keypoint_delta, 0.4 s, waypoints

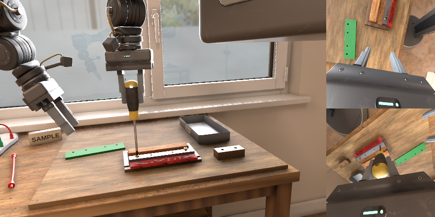R -83 108 593, 0 100 0, -100 0 10, 33. L -238 163 560, 47 88 10, 20 0 -98, 56. Camera 1048, -1 23 97, 100 5 0

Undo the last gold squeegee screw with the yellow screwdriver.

R497503500465500517535500483 L500500501
